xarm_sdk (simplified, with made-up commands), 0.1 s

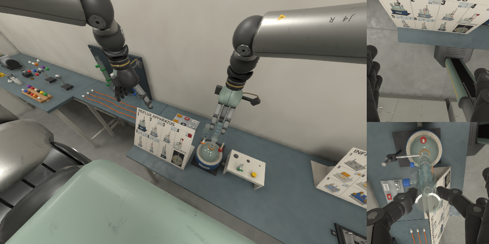R 516 37 441, -5 0 -100, -100 2 5, 20, tips 0 -21 144, 23 78 145, 0 17 146, -23 77 145. L 399 394 488, 0 0 -100, 0 -100 0, 126, tips 0 76 145, 23 -74 147, 0 -74 147, -23 -74 147. Base. Camera 125 37 830, 57 27 -77, 43 -90 0
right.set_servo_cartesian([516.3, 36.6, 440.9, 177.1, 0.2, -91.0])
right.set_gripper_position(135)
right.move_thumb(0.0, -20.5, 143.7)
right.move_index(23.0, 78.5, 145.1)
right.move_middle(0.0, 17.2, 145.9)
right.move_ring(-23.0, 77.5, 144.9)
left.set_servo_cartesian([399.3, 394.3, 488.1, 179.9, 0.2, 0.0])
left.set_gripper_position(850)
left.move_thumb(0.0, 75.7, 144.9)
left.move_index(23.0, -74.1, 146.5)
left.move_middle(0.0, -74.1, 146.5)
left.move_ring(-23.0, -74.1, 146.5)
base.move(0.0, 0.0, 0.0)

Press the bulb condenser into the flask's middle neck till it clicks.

right.set_servo_cartesian([515.4, 35.5, 433.1, 177.4, 0.3, -91.0])
right.set_gripper_position(38)
right.move_thumb(0.0, 10.0, 127.6)
right.move_index(23.0, 78.3, 145.2)
right.move_middle(0.0, -26.9, 116.2)
left.set_servo_cartesian([398.6, 393.8, 488.4, 179.9, 0.1, 0.0])
base.move(0.0, 0.1, 0.0)
